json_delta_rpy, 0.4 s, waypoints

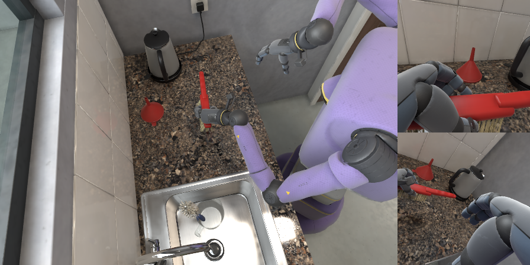R 410 59 1252, 0 0 -100, 100 0 0, 83, tips 17 -11 104, 26 92 107, 7 92 107. L 594 230 1046, 52 -51 -69, -71 -71 0, 27, tips 14 -17 105, 26 -60 106, 7 -60 106. Camera 248 679 1971, 30 -33 -90, -83 -55 -7

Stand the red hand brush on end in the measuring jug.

{"right": {"position": {"x": -0.1, "y": -0.2, "z": 0.0}}, "left": {"position": {"x": -18.3, "y": 21.5, "z": 9.0}, "rotation": {"roll": 7.7, "pitch": -1.9, "yaw": -5.8}, "grip": 0.16, "thumb": {"thumb_x": 11.2, "thumb_y": -33.2, "thumb_z": -12.1}, "index": {"index_x": 0.0, "index_y": 22.9, "index_z": -10.0}, "middle": {"middle_x": 0.0, "middle_y": 11.9, "middle_z": -4.0}}}
